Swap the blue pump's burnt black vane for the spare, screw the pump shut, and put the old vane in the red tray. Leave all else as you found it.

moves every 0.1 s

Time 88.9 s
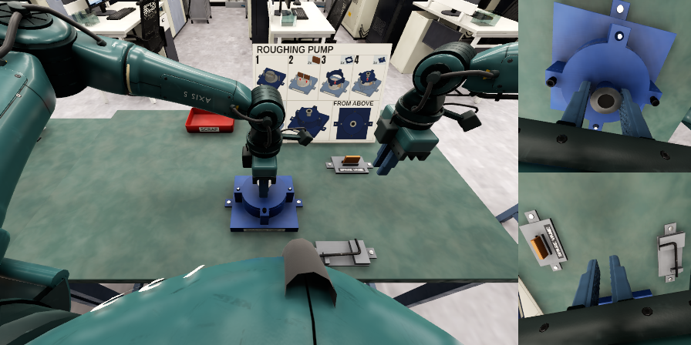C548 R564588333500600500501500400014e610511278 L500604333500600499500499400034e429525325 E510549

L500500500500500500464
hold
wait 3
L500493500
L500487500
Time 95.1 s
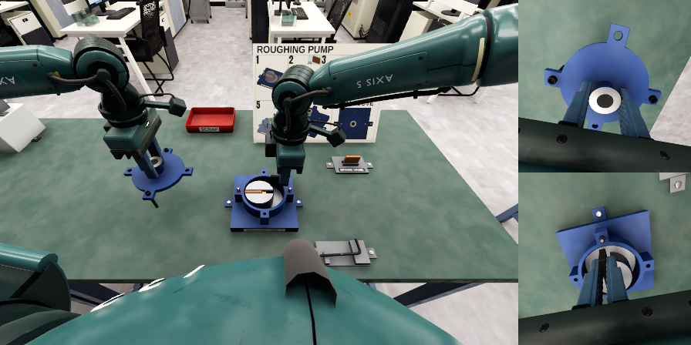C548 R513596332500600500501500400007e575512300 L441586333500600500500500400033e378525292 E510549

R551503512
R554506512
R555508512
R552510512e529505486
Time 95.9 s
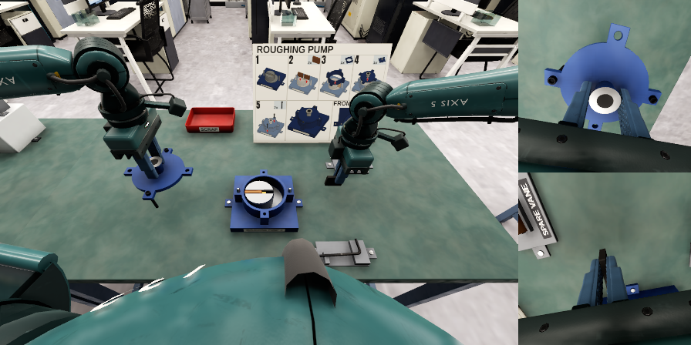C548 R548608340500600499501499400007e596520293 L440586333500600499500499400033e378525291 E510549

R501526500
R500518500
R499509500
hold
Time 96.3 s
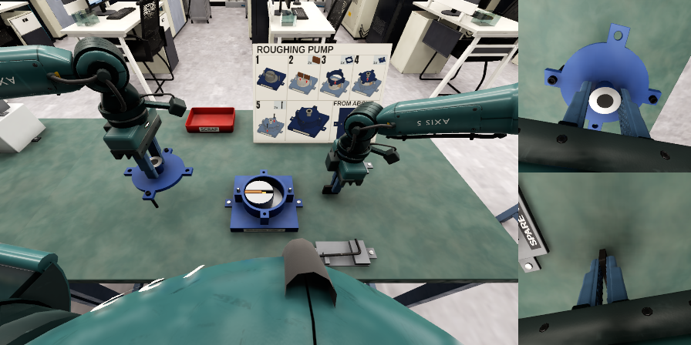C548 R548617340500600500501500400007e595525295 L440586333500600499500499400033e378525291 E510549

R500500500
hold
R500500500500500500515
hold
hold
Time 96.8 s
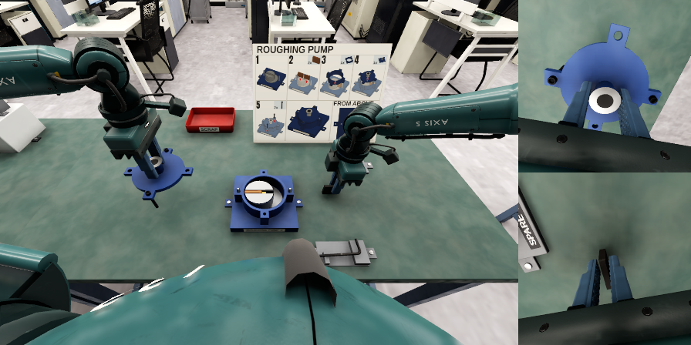C548 R548617340500600500501500400018e595525295 L440586333500600499500499400033e378525292 E510549

hold
R500497499
R500487499
R502476501
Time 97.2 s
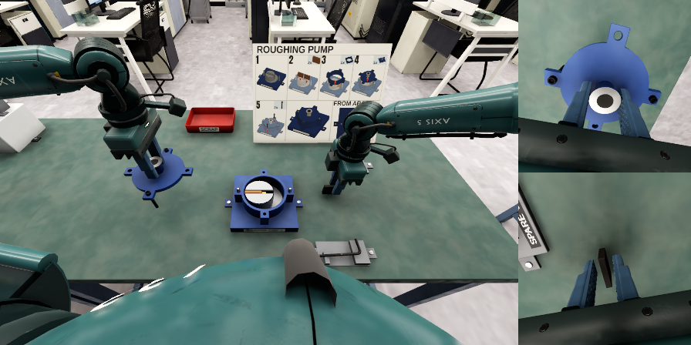C548 R548615340500600500501500400022e596524294 L440586332500600499500499400033e378525291 E510549

R508471509
R516474519
R526484531
R531495538
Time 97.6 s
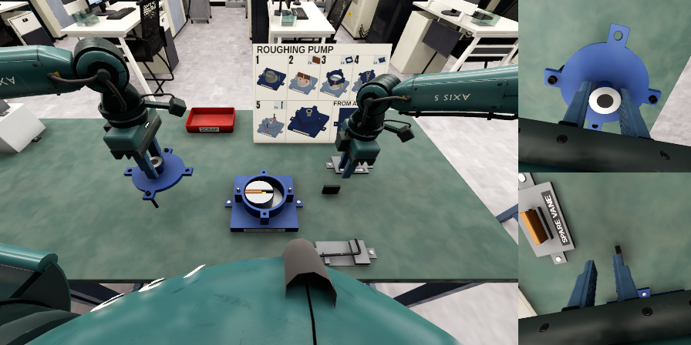C548 R554605348500600500501500400022e597521293 L441586333500600500500500400033e378525292 E510549

R534501541e490512509
R532502539
R527501532
R520501523
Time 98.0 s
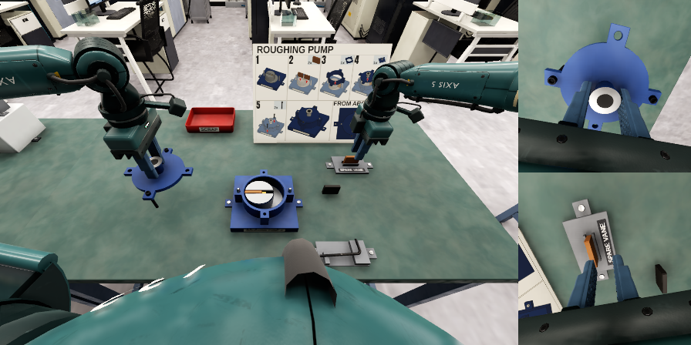C548 R567606363500600499501499400022e593527297 L440586332500600500500500400033e378525291 E510549

R511501512
hold
R500500500
hold
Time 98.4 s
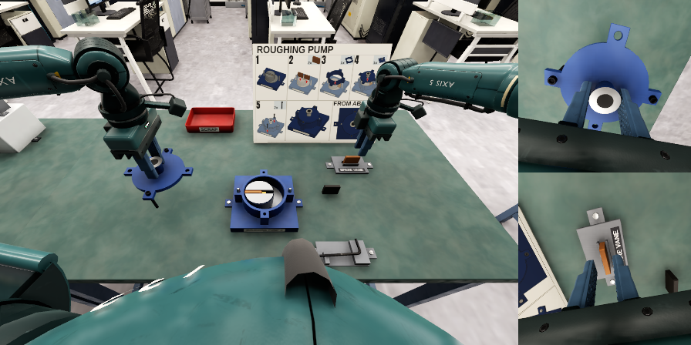C548 R570606367500600499501499400022e591529298 L440586333500600499500499400033e378525292 E510549

R500501500501500500496
R499509501
R498518500
R498523500
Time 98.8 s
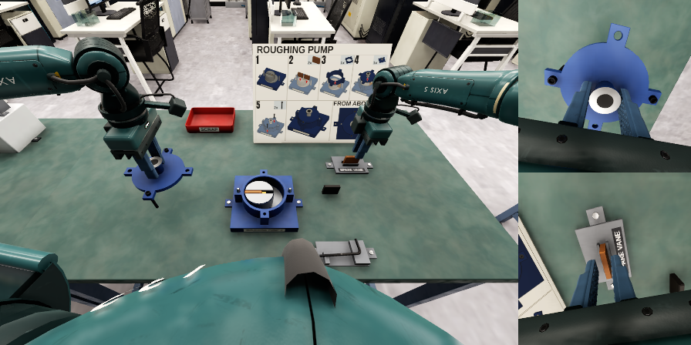C548 R569609367500600500501500400018e591531298 L440586333500600499500499400033e378525292 E510549

R499520500
R500512500
hold
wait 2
R500499500500500500482
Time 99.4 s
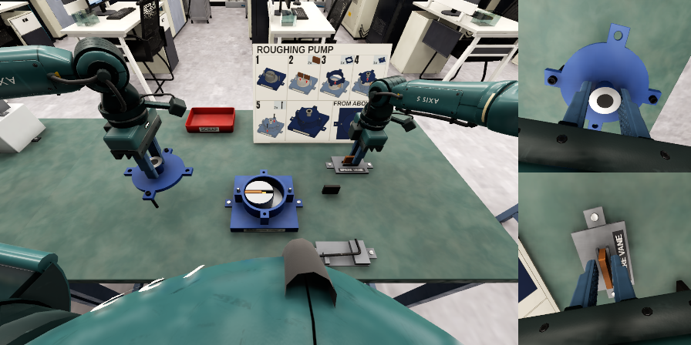C548 R569615367500600500501500400018e590534299 L440586333500600499500499400033e378525292 E510549

hold
hold
R500500499
hold
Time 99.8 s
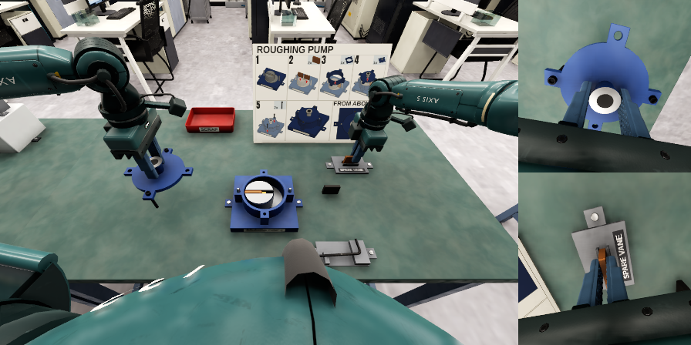C548 R569615367500600500501500400007e590534299 L440586333500600499500499400033e378525292 E510549

hold
hold
hold
R500487500
R498474498
